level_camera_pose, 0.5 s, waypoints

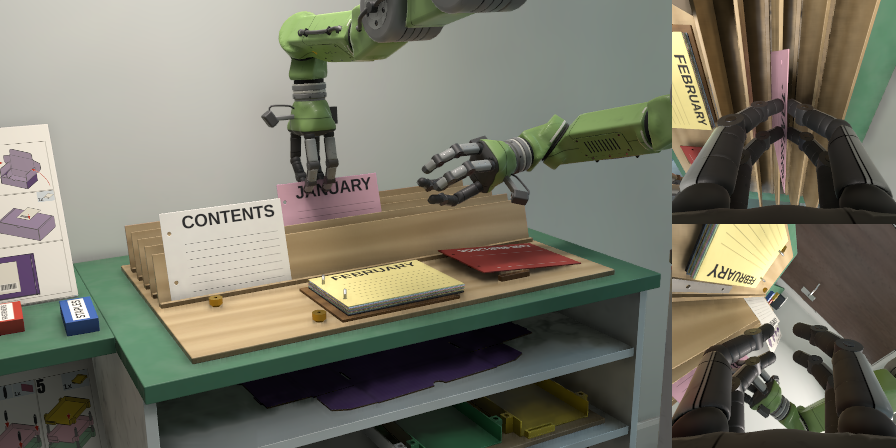R 151 276 1288, -89 18 -43, 17 -73 -66, 19, tips 18 -18 147, 18 18 147, -18 18 147, -18 -18 146. L -46 298 1414, 3 100 -5, -44 6 90, 0, tips 18 7 147, 18 -8 147, -18 -7 147, -18 9 147. Base. Camera 1257, -1 25 97, 100 3 0
R538569572411518457517427434019t500500500i500500500m500500500r500500500 L489574604503600495456506590000t500500500i500500500m500500500r500500500 B500500500

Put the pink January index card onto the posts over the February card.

R537568573411517458530453417020r500500501 L489567603503600495456506590000t500468477i500545463m500546462r500456464
